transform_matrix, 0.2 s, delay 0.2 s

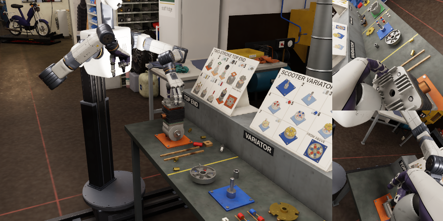R 374 -314 393, 0 0 -100, -10 100 0, 47, tips 15 5 125, 15 89 126, 6 44 74, -10 40 66, -21 39 60. L 575 -137 230, 0 2 -100, -83 55 1, 82, tips 15 1 125, 24 -97 125, 7 -97 125, -10 -42 56, -22 -42 51. Base. Camera 1370 -1501 787, -49 79 -36, 85 52 -1
right matrix: -0.995 -0.097 0.002 0.374 -0.097 0.995 0.000 -0.314 -0.002 0.000 -1.000 0.393; gripper: 0.047; thumb: 0.015 0.005 0.125; index: 0.015 0.089 0.126; middle: 0.006 0.044 0.074; ring: -0.010 0.040 0.066; little: -0.021 0.039 0.060
left matrix: -0.555 -0.832 -0.004 0.575 -0.832 0.555 0.020 -0.137 -0.015 0.015 -1.000 0.230; gripper: 0.082; thumb: 0.015 0.001 0.125; index: 0.024 -0.097 0.125; middle: 0.007 -0.097 0.125; ring: -0.010 -0.042 0.056; little: -0.022 -0.042 0.051
base: 0.000 0.000 0.000

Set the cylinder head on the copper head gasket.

right gripper: 0.046; thumb: 0.015 0.004 0.125; middle: 0.006 0.043 0.074
left matrix: -0.555 -0.832 -0.004 0.575 -0.832 0.555 0.020 -0.136 -0.015 0.014 -1.000 0.217; gripper: 0.068; thumb: 0.017 -0.033 0.123; index: 0.022 -0.079 0.126; middle: 0.006 -0.080 0.124
